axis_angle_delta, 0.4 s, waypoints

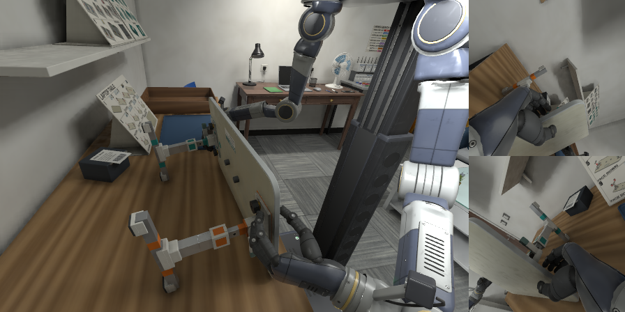R 415 -219 918, -10 99 -9, 98 8 -16, 28, tips 15 25 124, 21 69 125, 4 69 125, -13 70 121, -27 71 109. L 410 275 1011, 4 -98 20, -99 -1 15, 29, tips 15 -25 124, 21 -69 125, 4 -69 126, -13 -70 121, -28 -72 109. Base. Camera 566 520 1298, -26 -82 -51, -96 27 5

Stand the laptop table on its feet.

right position: 0.0 0.0 0.0; gripper: 1.4; thumb: 0.0 0.8 0.0; index: 0.0 -0.8 0.0; middle: 0.0 -0.8 0.0; ring: 0.0 -0.8 0.0; little: 0.0 -0.8 0.0
left position: 0.0 0.0 0.0; rotation: 0.10 1.00 0.00 0.1; gripper: 1.4; thumb: 0.0 -0.7 0.0; index: 0.0 0.8 0.0; middle: 0.0 1.0 -0.1; ring: 0.0 0.8 0.0; little: 0.0 0.9 0.0
base: 0.0 0.0 0.0
